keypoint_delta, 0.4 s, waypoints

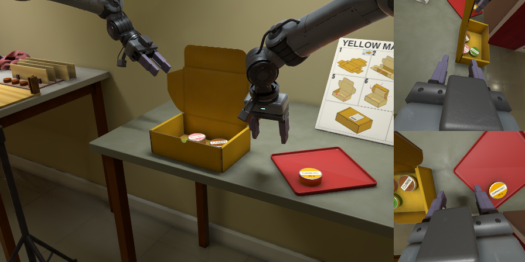R 165 432 928, 16 94 29, 87 0 -48, 66. L -132 329 1238, 64 57 -51, -57 -9 -82, 48. Base. Camera 532, -2 41 91, 100 5 0

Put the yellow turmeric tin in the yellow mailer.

R580537428496500504506500498 L500500500 B500500500
